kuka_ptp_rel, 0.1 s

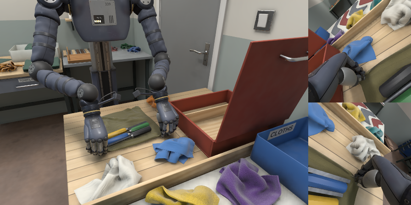R joints 28 19 -42 78 9 -60 40, 594 -141 817, -2 0 -100, 100 0 -2, 0, tips 15 40 125, 21 50 125, 3 49 126, -13 46 122, -27 49 109. L joints 25 12 -37 78 2 -62 40, 590 114 816, -1 0 -100, -100 -4 1, 0, tips 16 -38 125, 22 -50 126, 2 -48 124, -12 -47 122, -27 -49 109. Torso joints 810. Base. Camera 1165 -195 1304, -81 37 -46, 41 91 1

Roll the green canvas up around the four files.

R: PTP_REL {A1 0.02, A2 0.08, A3 0.04, A4 0.23, A5 0.08, A6 -0.21, A7 -0.03}
L: PTP_REL {A1 0.00, A2 0.04, A3 0.03, A4 0.27, A5 0.04, A6 -0.25, A7 -0.03}
